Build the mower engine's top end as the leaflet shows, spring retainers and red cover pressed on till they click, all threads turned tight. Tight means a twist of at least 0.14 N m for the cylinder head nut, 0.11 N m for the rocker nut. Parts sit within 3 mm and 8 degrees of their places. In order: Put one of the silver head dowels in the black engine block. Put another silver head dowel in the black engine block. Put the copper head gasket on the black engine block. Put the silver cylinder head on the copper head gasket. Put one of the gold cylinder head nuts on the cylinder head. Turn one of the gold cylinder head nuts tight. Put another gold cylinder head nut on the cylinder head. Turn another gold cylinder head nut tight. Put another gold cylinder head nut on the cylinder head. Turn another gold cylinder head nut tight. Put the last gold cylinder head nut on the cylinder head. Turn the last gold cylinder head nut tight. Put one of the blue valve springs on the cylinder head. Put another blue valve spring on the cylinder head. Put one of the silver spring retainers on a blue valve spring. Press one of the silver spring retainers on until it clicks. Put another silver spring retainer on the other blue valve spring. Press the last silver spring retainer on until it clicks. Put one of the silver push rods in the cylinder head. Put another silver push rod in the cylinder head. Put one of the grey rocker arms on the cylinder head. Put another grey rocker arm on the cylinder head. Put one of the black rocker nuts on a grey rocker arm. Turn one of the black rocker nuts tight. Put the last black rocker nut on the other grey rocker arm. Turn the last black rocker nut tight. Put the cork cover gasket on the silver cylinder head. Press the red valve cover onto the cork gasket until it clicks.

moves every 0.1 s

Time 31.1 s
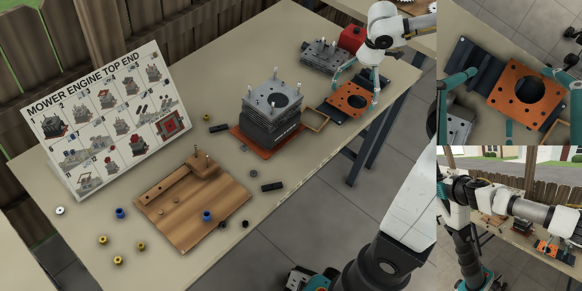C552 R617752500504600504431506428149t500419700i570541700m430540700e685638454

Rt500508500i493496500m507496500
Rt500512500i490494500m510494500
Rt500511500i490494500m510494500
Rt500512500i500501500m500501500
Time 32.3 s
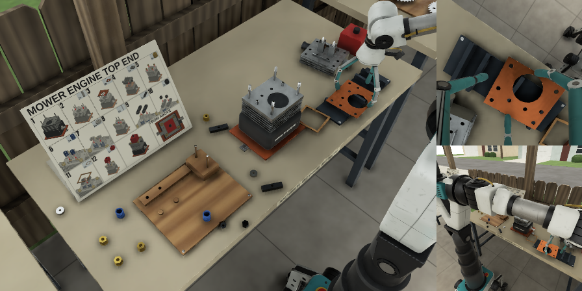C552 R617751500504600504431506428114t500444700i560531699m441530699e685638454

Rt500505500i480493501m519493501
Rt500504500i479492500m521493500
R501498499t500493500i490501500m509501500
R501495499i489501500m511502500
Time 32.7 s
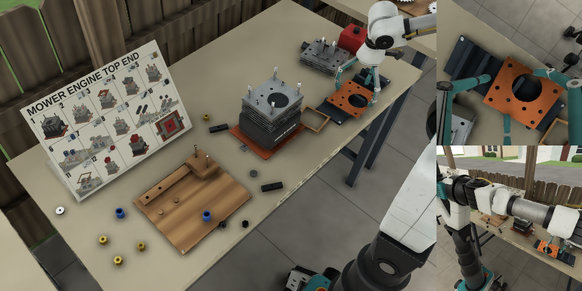C552 R617751500504600504431506428110t500448700i560529699m441529699e686638454

R500491499i487501500m513502500
R499488499i486500500m515500500
R499485499i484499500m516499500
R500485499i482498500m517498500
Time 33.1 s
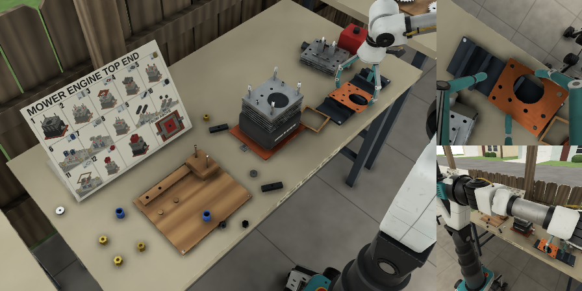C552 R617749500504600505431506428117t500441700i560532699m441532699e686638453

R500488499i481497500m519497500
Ri479497500m520497500
Ri478496500m522496500
Ri476496499m523496499
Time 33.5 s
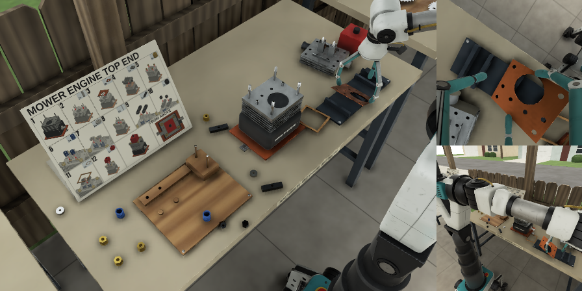C552 R617746500504600505431506428117t500441700i559532699m441532699e687638452

Ri474495499m525495499
Ri473495499m526495499
Ri472495499m528494499
R500498498i470494499m529494499
Ri469494499m531494499
